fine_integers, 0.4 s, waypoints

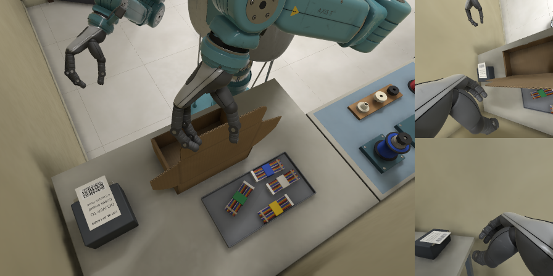R 574 -212 177, 53 51 -67, 77 -63 12, 28, tips 15 25 124, 21 68 125, 4 69 125. L 649 171 346, 30 55 -78, -37 82 44, 51, tips 15 -14 124, 21 -80 125, 4 -80 125. Base. Camera 849 235 742, -44 -16 -88, -47 88 7
57393,-21169,17671,-23864,-12025,-11279,2807,1508,2534,12408,2107,6831,12509,417,6852,12484,64938,17131,34600,-3876,26041,7438,5148,1545,-1351,12397,2108,-7977,12511,421,-8021,12479,0,0,0

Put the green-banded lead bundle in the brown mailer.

57396,-21157,17669,-23873,-12023,-11277,2846,1518,2491,12409,2101,6776,12513,418,6871,12491,63801,24944,29892,-6064,23066,7639,5156,1476,-1348,12372,2105,-7994,12513,420,-8038,12483,5,0,0
